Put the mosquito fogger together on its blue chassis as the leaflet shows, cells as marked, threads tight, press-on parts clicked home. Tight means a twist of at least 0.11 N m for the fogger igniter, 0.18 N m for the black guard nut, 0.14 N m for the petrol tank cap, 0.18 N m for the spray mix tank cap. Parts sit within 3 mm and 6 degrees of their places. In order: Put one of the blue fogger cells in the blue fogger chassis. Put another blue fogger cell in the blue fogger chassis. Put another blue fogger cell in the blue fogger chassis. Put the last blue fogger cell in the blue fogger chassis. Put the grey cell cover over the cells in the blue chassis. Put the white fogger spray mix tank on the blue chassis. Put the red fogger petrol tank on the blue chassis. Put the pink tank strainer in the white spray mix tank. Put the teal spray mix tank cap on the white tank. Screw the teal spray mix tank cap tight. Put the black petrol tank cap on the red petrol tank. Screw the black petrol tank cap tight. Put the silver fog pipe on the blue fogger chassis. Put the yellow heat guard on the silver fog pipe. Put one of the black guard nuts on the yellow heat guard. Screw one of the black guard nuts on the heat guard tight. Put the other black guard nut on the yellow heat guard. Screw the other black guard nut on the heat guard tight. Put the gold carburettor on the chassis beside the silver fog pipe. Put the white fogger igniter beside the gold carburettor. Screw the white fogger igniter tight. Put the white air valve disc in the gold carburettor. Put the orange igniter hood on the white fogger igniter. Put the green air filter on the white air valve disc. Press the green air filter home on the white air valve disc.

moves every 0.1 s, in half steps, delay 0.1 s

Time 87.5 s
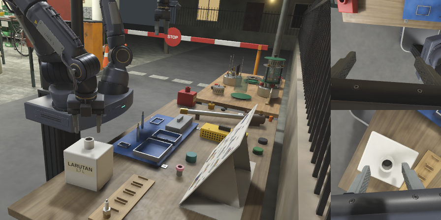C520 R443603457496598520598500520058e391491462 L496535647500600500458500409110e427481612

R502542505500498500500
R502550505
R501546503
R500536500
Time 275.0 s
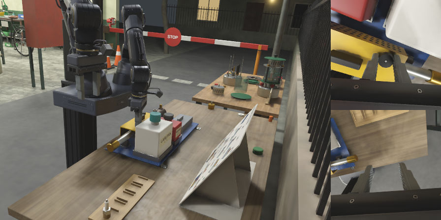C520 R447569448500600500444500417048e412488515 L479625527501600500475500403027e463511581

L496498503502616501500
L496498503502618501500
L496498503502616501500
L496498503499618502500
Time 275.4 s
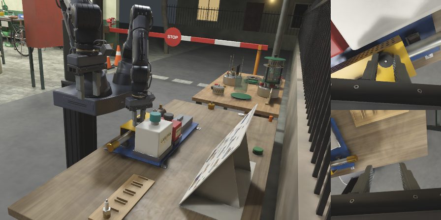C520 R447569448500600500444500417048e412488515 L479625527501600500412501453027e473511582

L496498503499616502500
L496498503501616503500e539512507
L496498503502616501500
L496498503500612500500
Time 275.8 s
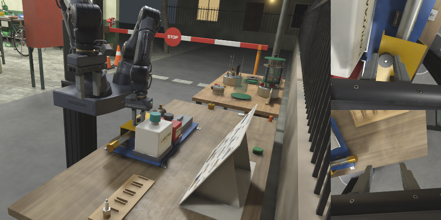C520 R447569448500600500444500417048e412488515 L479625527500600500407500536027e482512584

L496498503499616502500
L496498503501614503500
L496498503501614503500
L496498503501616503500
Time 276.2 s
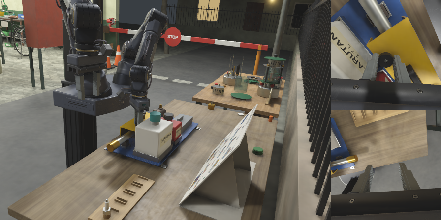C520 R447569448500600500444500417048e412488515 L479625527501600500464500593027e490516586

L496498503500614500500
L496498503500614500500
L496498503502614501500
L496498503502614501500
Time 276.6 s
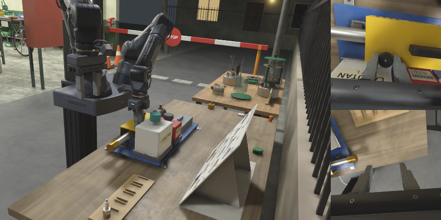C520 R447569448500600500444500417048e412488515 L479625527501600500547500588027e498520587

L496498503499616502500
L495498502499616502500
L495498502500608500500
L495498502499568502500
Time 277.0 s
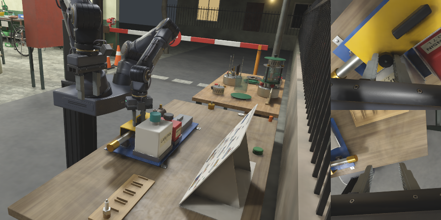C520 R447569448500600500444500417048e412488515 L479625527501600500597499525027e505525589

hold
L495498502500504500500
hold
hold
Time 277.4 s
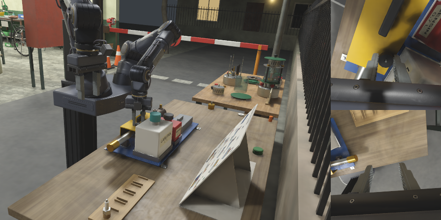C520 R447569448500600500444500417048e412488515 L479625527501600500600499495027e507527589

L495498502499500502515
hold
hold
hold
L501500503500490500500
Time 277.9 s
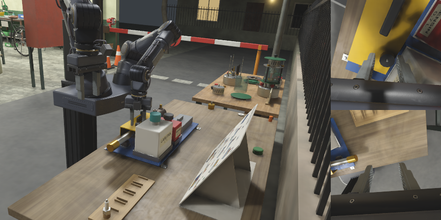C520 R447569448500600500444500417048e412488515 L478625527500600500600500494042e507527589

L501500503500452500500
L501498503500412500500
L499498502500392500500
L499498502500386500500
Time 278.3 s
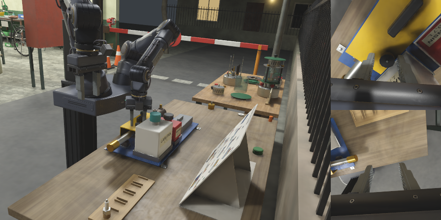C520 R447569448500600500444500417048e412488515 L479625527500600500596500527042e505525588

L498498504500386500500
L499498502500386500500
L499498502500388500500
L499498502500384500500
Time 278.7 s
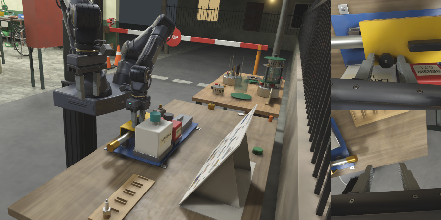C520 R447569448500600500444500417048e412488515 L479625527500600500554500584042e498520587

L498498504500386500500
L500498504501388498500
L501498503501388498500
L499498502500384500500
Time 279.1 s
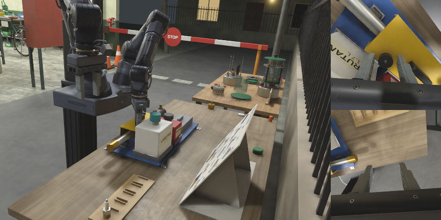C520 R447569448500600500444500417048e412488515 L479625527500600500474500596042e491516586

L499498502500386500500
L500500504500386500500
L499498502498386499500
L499498502500386500500
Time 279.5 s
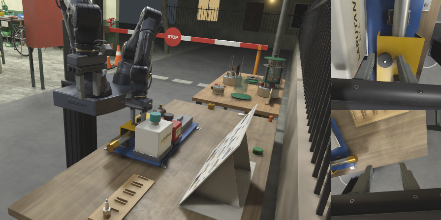C520 R447569448500600500444500417048e412488515 L479625527500600500406500535042e482513584

L499498502500384500500
L499500502500386500500
L498498504500386500500
L498498504500388500500
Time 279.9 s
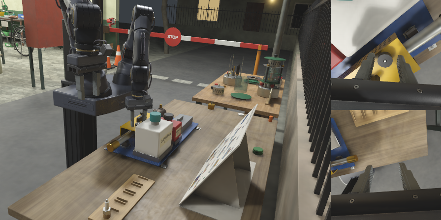C520 R447569448500600500444500417048e412488515 L479625527500600500411500453042e473511582

L498500504500388500500
L499500502500388500500
L501498503501384498500
L501498503501386498500
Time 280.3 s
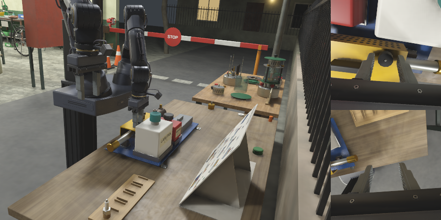C520 R447569448500600500444500417048e412488515 L478625527500600500465500406042e464511580

L498498504500388500500
L498498504498388499500
L499498502498386499500
L499500502500386500500
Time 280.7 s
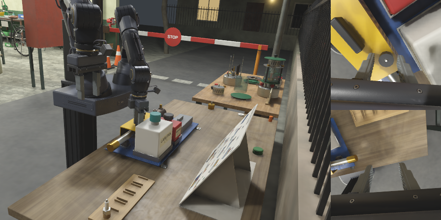C520 R447569448500600500444500417048e412488515 L479625527500600500555500417042e454513579

L499500502500388500500
L499498502500394500491
L499498502498432499500
L498498504500476500500
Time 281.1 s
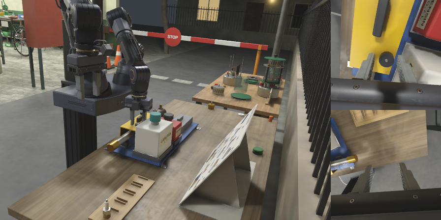C520 R447569448500600500444500417048e412488515 L479625527500600500599500484042e445516577

L500500504500496500491
L501500503500500500491
L498498504500502500491
hold
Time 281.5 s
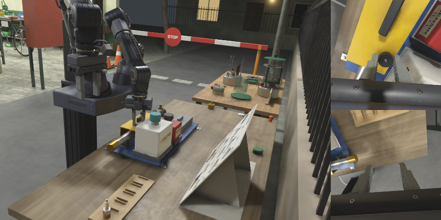C520 R447569448500600500444500417048e412488515 L479625527500600500600500495027e444517577

hold
L496498503500508500491
L496500503500548500500
L496500503500592500500
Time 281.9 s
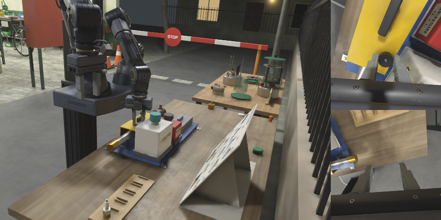C520 R447569448500600500444500417048e412488515 L479625527500600500599500489026e444517577

L496500503500614500500
L496500503500620500500
L496500503500622500500
L496500503499618502500
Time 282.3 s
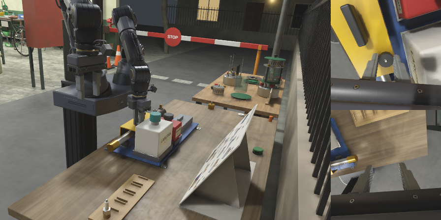C520 R447569448500600500444500417048e412488515 L479625527501600500560500420026e452513578

L496500503501618503500
L496500503502618501500
L496500503502620501500
L496500503502618501500e542498506
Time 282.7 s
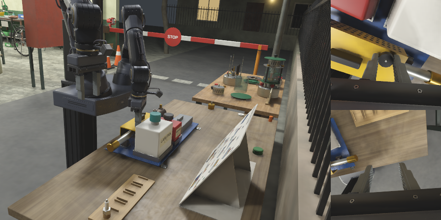C520 R447569448500600500444500417048e412488515 L479625527501600500489500401026e462511580

L496500503502620501500
L496500503502620501500
L496500503502618501500
L496500503499620502500
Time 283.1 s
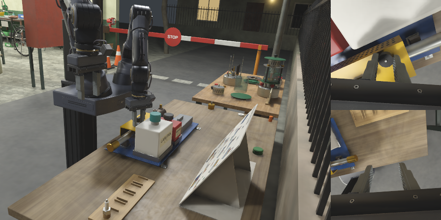C520 R447569448500600500444500417048e412488515 L479625527501600500413501451026e471511582

L496500503499622502500
L496498503501618503500
L495498502502620501500
L495498502500620500500
